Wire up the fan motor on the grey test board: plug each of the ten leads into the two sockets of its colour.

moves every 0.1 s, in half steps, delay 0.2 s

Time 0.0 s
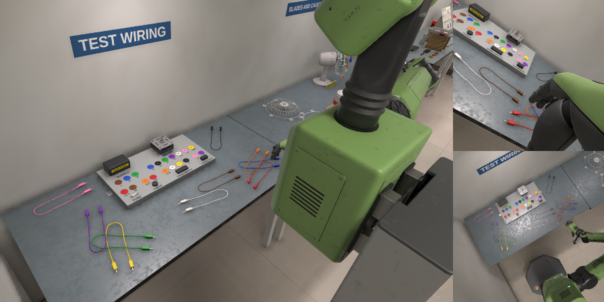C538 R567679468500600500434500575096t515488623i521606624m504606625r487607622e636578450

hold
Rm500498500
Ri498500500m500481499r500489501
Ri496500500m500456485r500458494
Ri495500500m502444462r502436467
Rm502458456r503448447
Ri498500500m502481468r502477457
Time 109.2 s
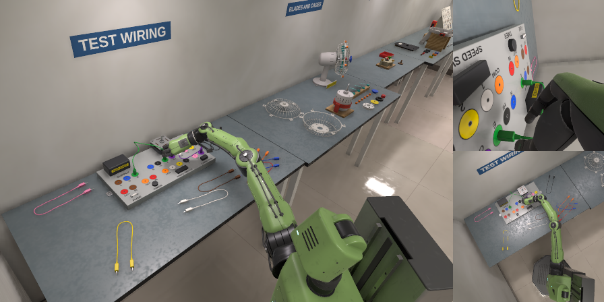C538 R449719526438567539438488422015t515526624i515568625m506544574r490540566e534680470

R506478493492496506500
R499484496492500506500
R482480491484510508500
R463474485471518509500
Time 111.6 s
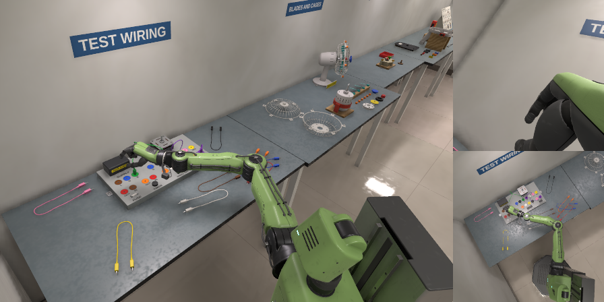C538 R414698481421561509442421522015t515526624i515568625m506544574r490540566e540688472

R510498459485512502500
R514498460486512505500
R516498459486512505500
R520498460484512504500
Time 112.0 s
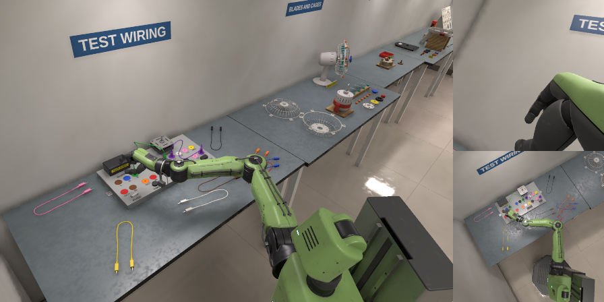C538 R416698473420560510447423537015t515526624i515568625m506544574r490540566e540689472

R525496457484512504500
R528498455484512506500
R532500454484510506500
R537500451484510508500
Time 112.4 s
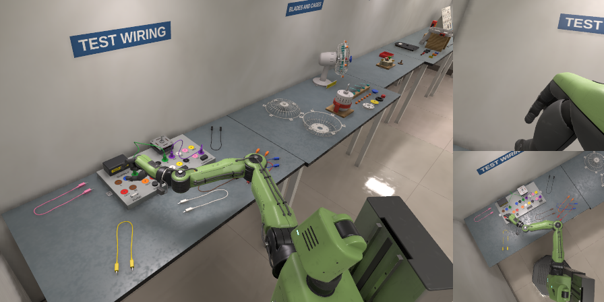C538 R420697464419558512455426550015t515526624i515568625m506544574r490540566e540687472

R548500440479510509500e500502500
R559504428474510512500e498472500
R566512424470506511500e497456497
R566522426468502511500e489442493
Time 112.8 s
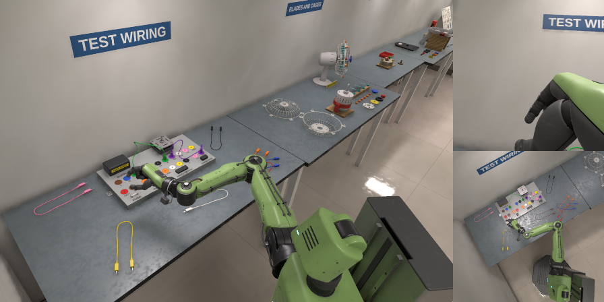C538 R428697452416554511464432564015t515526624i515568625m506544574r490540566e540689472

R554526441471500507500e485446492
R540530456479498503500e485466492
R520520476487498501500e491484496
Re498498500
